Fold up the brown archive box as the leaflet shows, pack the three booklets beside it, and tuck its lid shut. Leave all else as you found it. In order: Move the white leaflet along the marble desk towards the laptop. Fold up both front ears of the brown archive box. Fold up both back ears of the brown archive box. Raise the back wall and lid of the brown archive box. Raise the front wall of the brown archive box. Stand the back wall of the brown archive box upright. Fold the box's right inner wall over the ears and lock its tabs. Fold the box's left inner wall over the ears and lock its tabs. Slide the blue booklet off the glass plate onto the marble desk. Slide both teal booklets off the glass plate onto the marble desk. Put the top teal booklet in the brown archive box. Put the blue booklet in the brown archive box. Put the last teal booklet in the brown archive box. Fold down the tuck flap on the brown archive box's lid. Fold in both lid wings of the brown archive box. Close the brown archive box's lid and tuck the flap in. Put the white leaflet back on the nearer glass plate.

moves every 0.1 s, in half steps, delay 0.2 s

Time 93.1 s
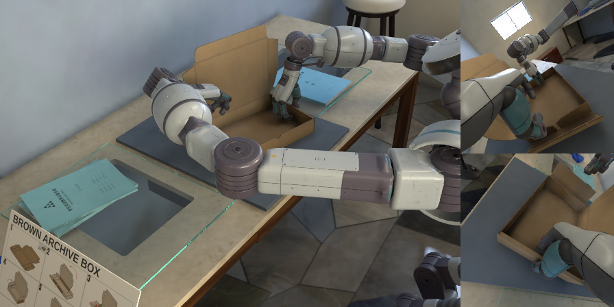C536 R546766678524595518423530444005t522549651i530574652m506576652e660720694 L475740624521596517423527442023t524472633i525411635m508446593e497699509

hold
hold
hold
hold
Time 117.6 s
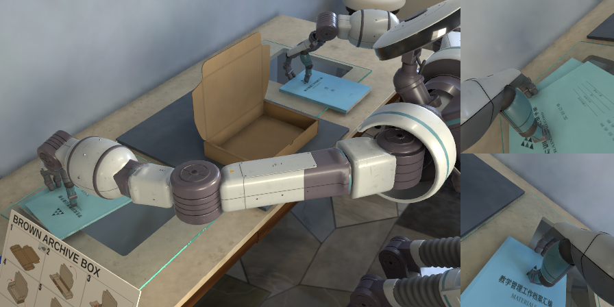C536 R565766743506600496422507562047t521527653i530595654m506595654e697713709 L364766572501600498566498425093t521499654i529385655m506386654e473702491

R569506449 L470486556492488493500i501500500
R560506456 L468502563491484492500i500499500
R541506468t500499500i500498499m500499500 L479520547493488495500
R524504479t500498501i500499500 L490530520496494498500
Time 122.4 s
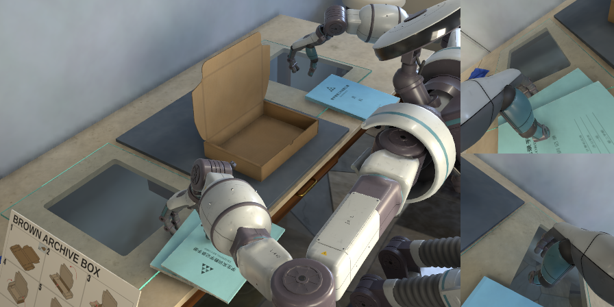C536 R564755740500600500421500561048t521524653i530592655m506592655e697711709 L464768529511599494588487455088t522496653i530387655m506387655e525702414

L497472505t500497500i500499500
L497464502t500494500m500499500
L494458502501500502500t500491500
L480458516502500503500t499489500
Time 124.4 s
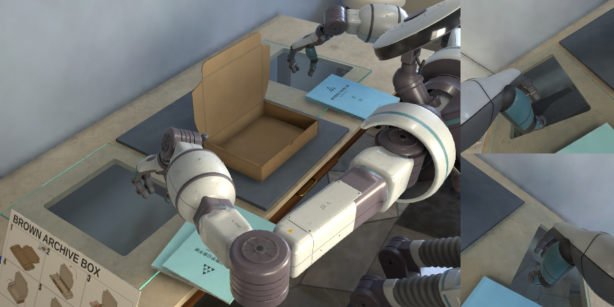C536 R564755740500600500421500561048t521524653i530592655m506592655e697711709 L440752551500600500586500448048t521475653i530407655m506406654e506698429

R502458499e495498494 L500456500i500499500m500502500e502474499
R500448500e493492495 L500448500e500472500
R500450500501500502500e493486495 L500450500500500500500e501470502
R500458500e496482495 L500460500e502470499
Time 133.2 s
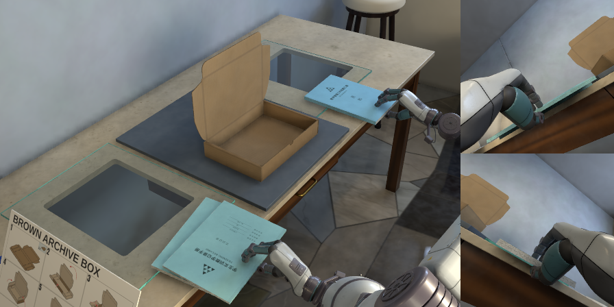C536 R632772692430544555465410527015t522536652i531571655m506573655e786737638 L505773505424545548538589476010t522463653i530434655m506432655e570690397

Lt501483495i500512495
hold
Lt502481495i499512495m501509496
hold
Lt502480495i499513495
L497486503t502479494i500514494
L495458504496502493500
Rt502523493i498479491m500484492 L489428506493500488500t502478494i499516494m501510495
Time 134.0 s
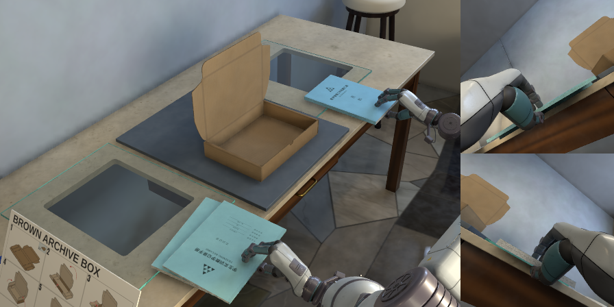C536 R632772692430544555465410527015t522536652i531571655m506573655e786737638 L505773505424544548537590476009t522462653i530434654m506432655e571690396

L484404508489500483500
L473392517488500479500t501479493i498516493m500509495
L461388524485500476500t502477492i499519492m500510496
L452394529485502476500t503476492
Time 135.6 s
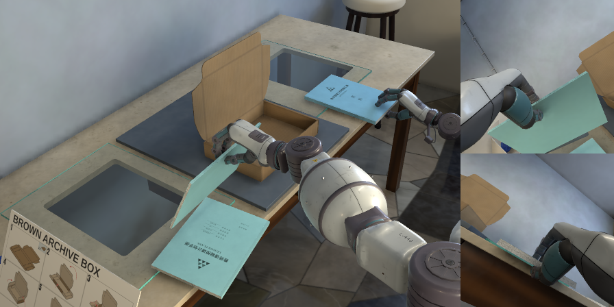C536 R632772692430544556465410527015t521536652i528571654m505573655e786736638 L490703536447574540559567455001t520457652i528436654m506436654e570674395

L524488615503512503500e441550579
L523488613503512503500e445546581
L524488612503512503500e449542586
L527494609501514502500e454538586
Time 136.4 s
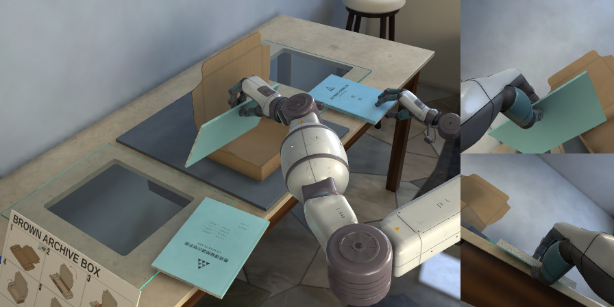C536 R632773692430544556465410527016t521536652i528570654m505573655e786737638 L502700585454573551548569446001t520457652i528436654m506436654e548693431

L544504595503520500500e479520572
L544506588501518502500e482518569
L538506578501514502500e487518563
L535506565501510502500e490516554
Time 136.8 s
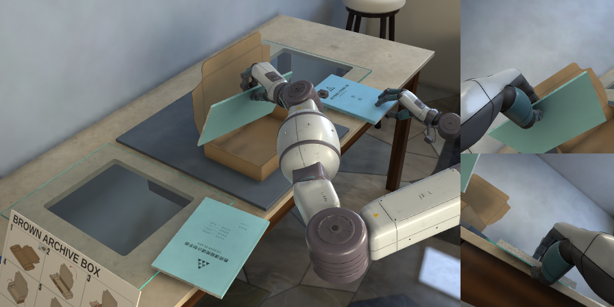C536 R632772692430544556465410527015t521536652i528570654m505573655e786737638 L511701607461572557540569440001t520457652i528436654m506436654e543697447

L530508550e494514546
L527508543
Rt501523493 L526508541503502500500
L522508534
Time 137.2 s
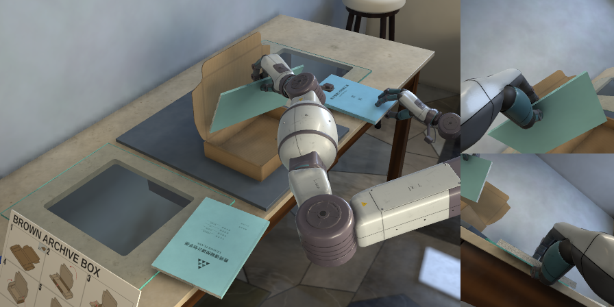C536 R632772692430544556465410527015t521536652i528570654m505573655e786736638 L518703620464572559537569438001t520457652i528436654m506436654e541700459

L511502517
L503496503500500500500
hold
hold
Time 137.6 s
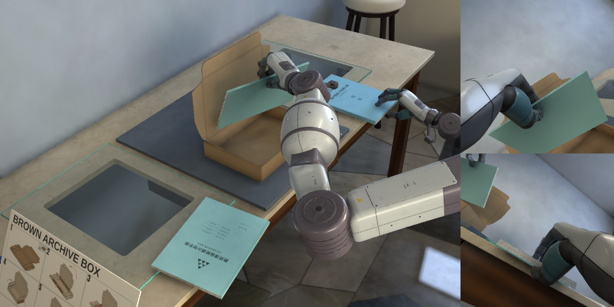C536 R632772692430544556465410527015t521536652i528570654m505573655e786736638 L522704626465572560536569438001t520457652i528436654m506436654e541703463

L505518493
L511538488
L511548488501500502500e510526484
L506550492e510526490
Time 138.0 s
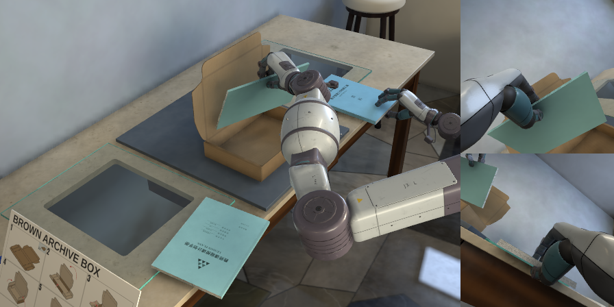C536 R632772692430544556465410527015t520536652i528570654m505573655e786736638 L523707625465572560536569437001t520457652i528436654m506436654e542705462

L502556499500496500500e512534498
L498560507500494500500i501521490e513542510
L494550521501488502500e513546528
L490540532501480502500
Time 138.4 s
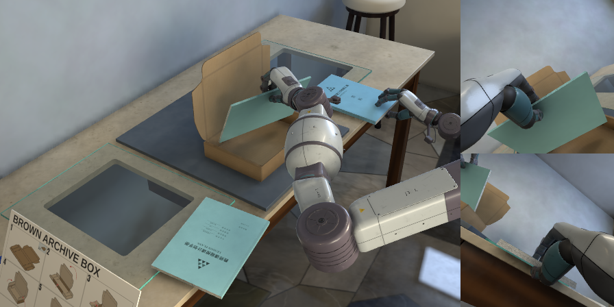C536 R632772692430544556465410527015t520536652i528570654m505573655e786736638 L524719624464572559537569438001t520457652i528436654m506436654e544712461

L487522544501470502500
Rt501522494m502484492 L483512552500464500500
L485506551500466500500e514532597
L490512542501470502500e515526581
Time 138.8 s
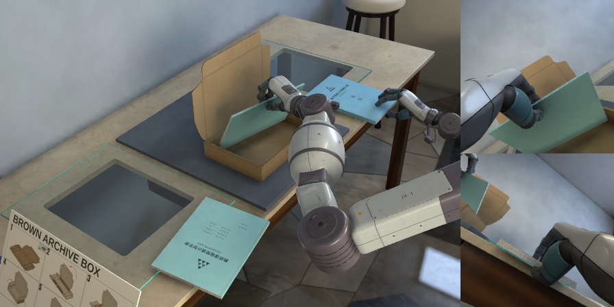C536 R632772692430544556465410527015t520536652i528570654m505573655e786737638 L521727631455572552547569445001t521457652i529436654m506436654e547722476

L503524516504482505500
L518540493505492506500
L533558473506498508500
L540574467508500509500e528548462
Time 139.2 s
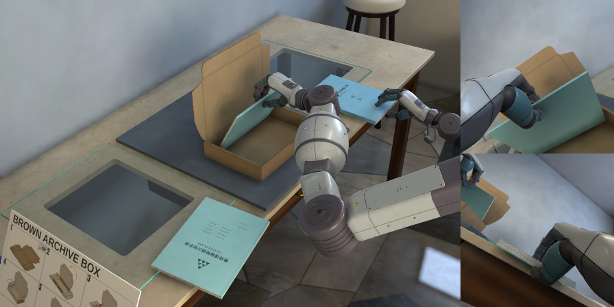C536 R632772692430544556465410527015t520536652i528570654m507572655e786737638 L519731637445571545555571455001t521457652i529437654m506436654e550729486

L531564475
L517540486t504480494i500514494m500507497
L514528489t501492498i500504498m500502499
L515524487t500499499i500499500m500499500
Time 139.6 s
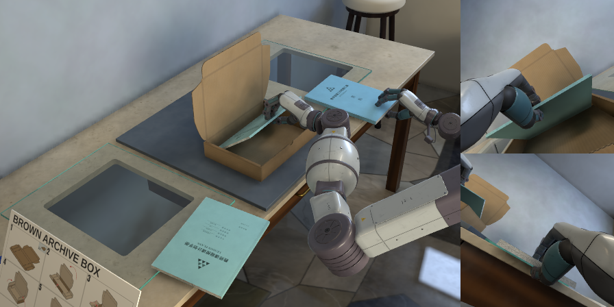C536 R632772692430544556465410527015t520536652i528570654m507572655e786736638 L527743631442566548551575458001t521459653i529438654m506438653e555737479

L511514491497500497500t500499499i499498500m500498500
L505506496496500495500i499498500m500498500
L500502500496500495500t500498499i500498500m500498500
L500502500495500497500t500500499i500497500m500497500
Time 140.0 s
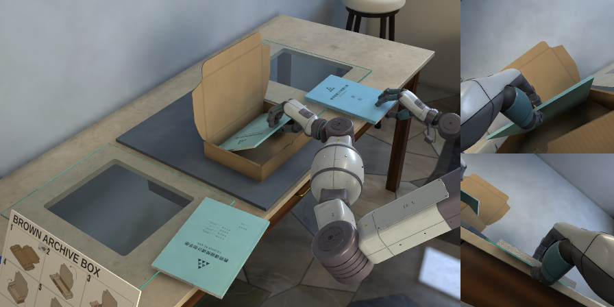C536 R632772692430544556465410527015t520536652i528570654m507572655e786736638 L529747629443567547552574458006t521462653i529436654m506436653e556738477

L498500501495500497500t500504500i500491501m500491501
L498500501496500495500t500508500i500485501m500485501
L500500500496500495500t501512500i500483501m500485501
L501500502496500495500t501514500i501485500m500485501
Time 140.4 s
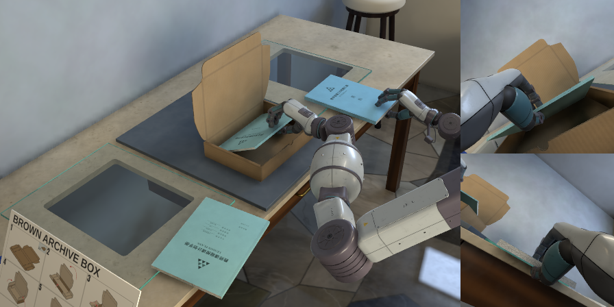C536 R632772692430544556465410527015t520536652i528570654m507572655e786736638 L529748629445570544554571455016t521466653i529430654m506430654e556737478

L500500503496500495500t501515499i500487500m500487500e493490504
L498500501496500495500t500512499i500491500m500490500e493488504
L498500501496500495500i500495500e494492502
Lt500502500e497494503
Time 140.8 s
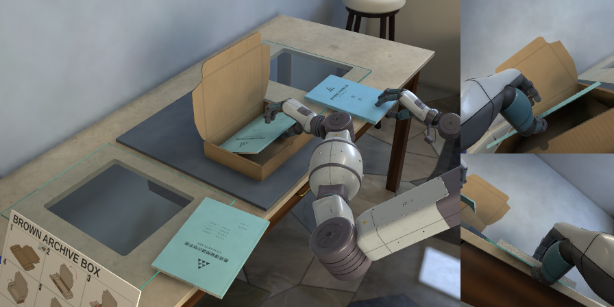C536 R632772692430544556465410527015t520536652i528570654m507572655e786736638 L529748629447573543557568453053t522485653i530411655m506411654e554736479

L500500500497500497500t500498500
L505500496t500495501
L533498473496500495500t500493501
L560492451492500491500t500493501e499498470
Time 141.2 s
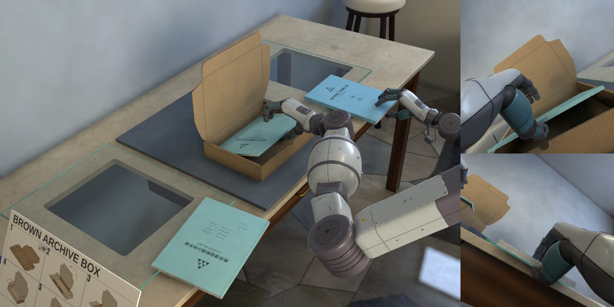C536 R632772692430544556465410527015t520536652i528570654m507572654e786736638 L529748629449575541558566452061t522490652i530408655m506408654e554735479

L565470447485500481500t500493500e486478480
L548456451480500475500e478462492
L501468438481498477500t500497500e477456465
R500502503 L453492417486494483500t499497500e482458427
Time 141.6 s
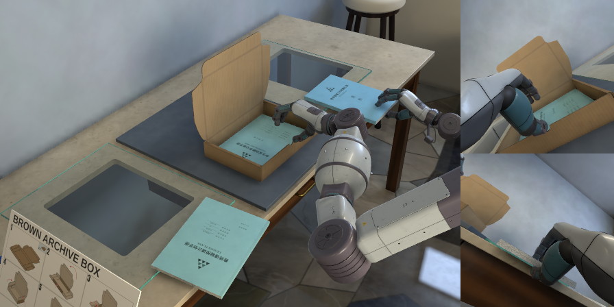C536 R632772692430544556465410527015t520536652i528570654m507572654e786736638 L541744619456582536564557448053t522482653i530408655m506407654e552731474

R500476503494500492500 L430504405490494485500t499497500e488456406
R498444501492500491500 L426504403491494486500t500497500e494454404
R495416507491500489500 L427504404491494486500e498452406
R490398510490500488500e509414552 L430506405491494486500e502450411
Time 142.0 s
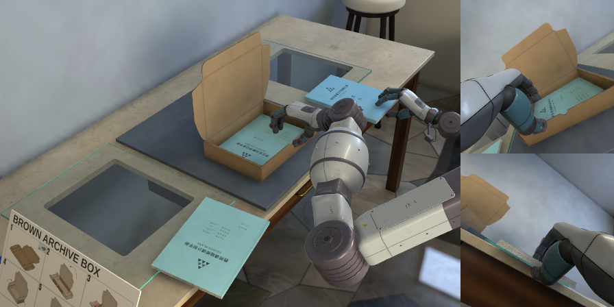C536 R632769692430546555464411528013t520535652i528568654m507570654e787732641 L532743600466590526572543446050t521478653i530408655m506407654e549722456

R480390516490500488500t503524493m499490494e497406559 L430504405491494486500t500499500e506448415
R471390521489500486500e487408560 L430504405491494486500e510448420
R464392532487500485500t503528492i501484493m500491496e476428550 L428504406491494486500e510448424
R459400536486500483500m501493498e469460538 L430506408491494486500e513450430
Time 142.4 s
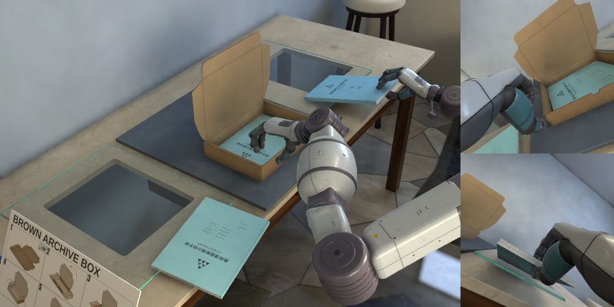C536 R629747695434554552457416533009t520535652i528564652m506565651e787714652 L517744579474595519578532446049t522477653i530408655m506407654e550711437

R454408538487500485500e458486531 L434504412493494488500
R451416538489500486500e450500530 L436504415493494488500
R452414536490500488500t503525492m501490495e443508528 L435504414491496489500
R456406531491500489500e439514527 L432504411491496489500
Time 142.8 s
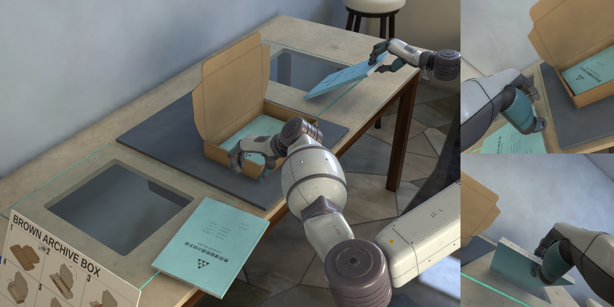C536 R619727703441566546448425541008t520537652i529565653m506566653e778709660 L503745559483598512583521448048t522477653i530408655m506407654e553701423

R466394522494500492500e442510524 L431504406491494486500
R477388513496498495500 L432506404491494486500
R483382511 L429504403493494488500
R486382511502500499500 L432504404493494488500
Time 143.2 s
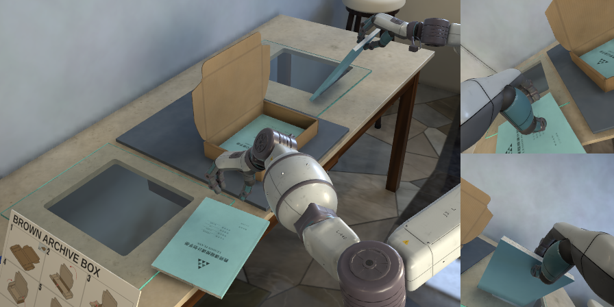C536 R611707709447574542442432546009t520537652i529566654m506567654e766709666 L488747539492600505587509451048t522477653i530408655m506407654e557693414

R489416506 L453502433495496491500
R496464501t505524493m500488493 L480500472497498497500
hold
hold
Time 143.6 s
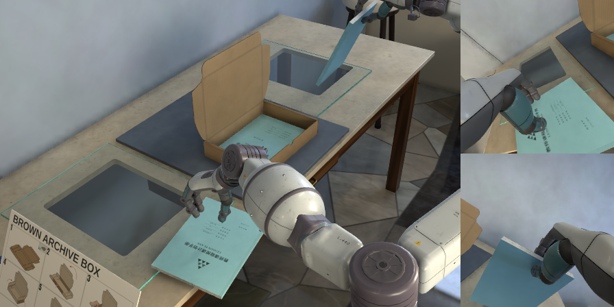C536 R608687711448575541441434546009t519537652i530566654m506567654e760705670 L476747522500600501588500453048t521477653i530408655m506407654e559690410

R503494500t505525492m502490494
hold
R500494497
R500492497 L500502497
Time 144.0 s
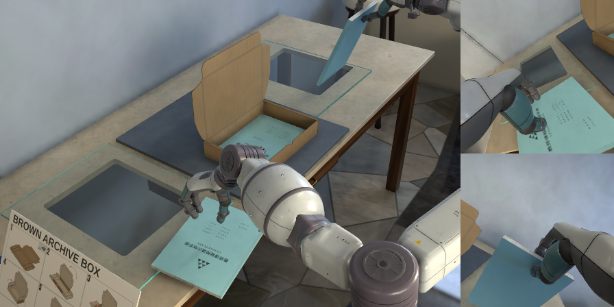C536 R608687711448575541441433546009t520537652i529566654m505567654e760705670 L476747523500600500588500453048t521477653i530408655m506407654e559690411

Rm501489494 L500500497
hold
hold
R493488475501484502500 L527518483508498516500i500501500
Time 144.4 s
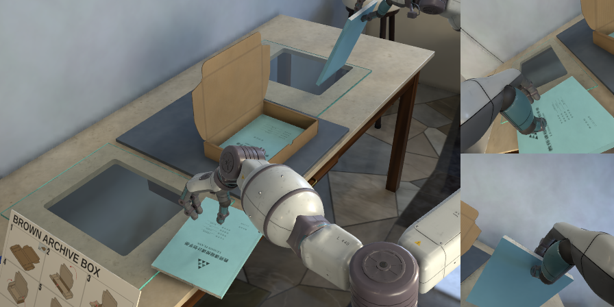C536 R608687711448575541441433546009t520537652i530566654m506567654e760705670 L476747522500600500588500453048t521477653i530408655m506407654e559690410

R486478452501468502500 L554536469517498533500
R488472440500464500500 L568540463519500539500t500494499i500504499m500502499
R488474448500468500500 L562534468518500535500t500498500i500501500m500502500
R486480457500470500500 L552536475516500529500t500495500i500503500
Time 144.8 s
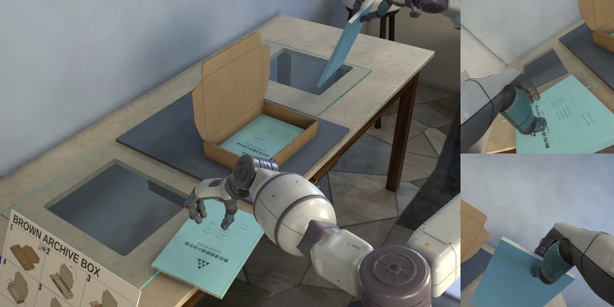C536 R605685705443575533435434537009t520537652i530566654m507567654e762700670 L482752519484598507588518455048t521476653i530409655m506407654e567683399

R485486463500470500500 L546536478516500526500t500502501i500499501m500499501
R484484461500472500500 L545536479514500527500t500499500i500501500m500501500
R481482458500474500500 L545536476514500527500t500502500i500499500m500501500
R479482455501474502500 L542538476516500529500
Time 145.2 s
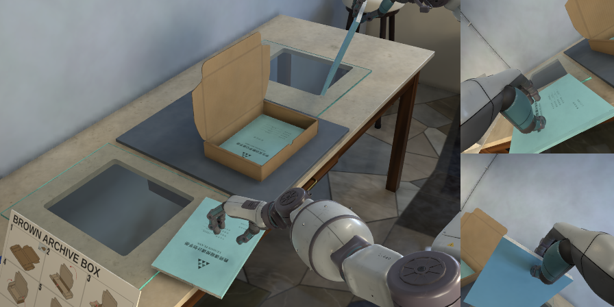C536 R602681695438576520427435522009t521536652i530566654m507567654e762695672 L493759514462591519581542459043t522473653i530411655m506409654e573676392

R476484455500474503500 L539540478517500530500
R460490450498474501500 L530550483518500534500
R442492444500474503500 L521560488520498540500
R425496437500476503500e416528514 L505556496520498540500t500496500i500504500m500504500
